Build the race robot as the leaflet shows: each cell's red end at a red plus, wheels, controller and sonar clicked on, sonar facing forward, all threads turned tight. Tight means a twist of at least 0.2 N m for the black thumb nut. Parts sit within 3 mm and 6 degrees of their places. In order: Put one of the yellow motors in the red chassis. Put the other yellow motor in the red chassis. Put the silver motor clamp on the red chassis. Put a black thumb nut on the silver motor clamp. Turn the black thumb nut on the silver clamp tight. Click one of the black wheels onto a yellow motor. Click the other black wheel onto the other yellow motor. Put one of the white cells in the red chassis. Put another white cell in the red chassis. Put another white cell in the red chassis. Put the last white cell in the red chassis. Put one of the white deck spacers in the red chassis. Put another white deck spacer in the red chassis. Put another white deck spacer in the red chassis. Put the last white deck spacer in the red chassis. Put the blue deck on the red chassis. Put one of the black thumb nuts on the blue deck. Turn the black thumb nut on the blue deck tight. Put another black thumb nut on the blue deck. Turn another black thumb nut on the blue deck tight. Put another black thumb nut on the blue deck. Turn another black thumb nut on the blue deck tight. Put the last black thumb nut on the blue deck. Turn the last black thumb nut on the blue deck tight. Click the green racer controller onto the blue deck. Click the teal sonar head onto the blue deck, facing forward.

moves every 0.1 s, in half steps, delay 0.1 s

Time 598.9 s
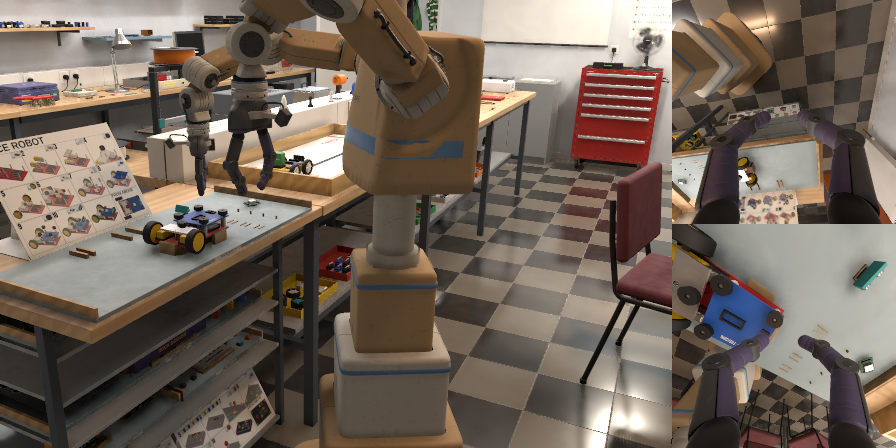C518 R410615666501600501490499599033t500475646i500524647e455521688 L464572519500600500443500418031t500524646i500477647e501490480

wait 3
R497512492
R492526485
R491532482
R494528486
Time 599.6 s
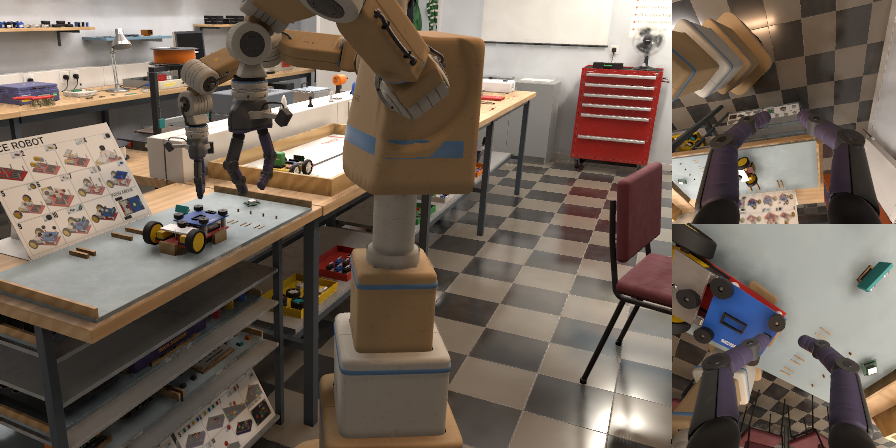C518 R409618665501600501490500599033t500475646i500524647e454523685 L464572519500600500443500418031t500524646i500477647e501490480

R499522493
R502520496
R502518501
R504516502
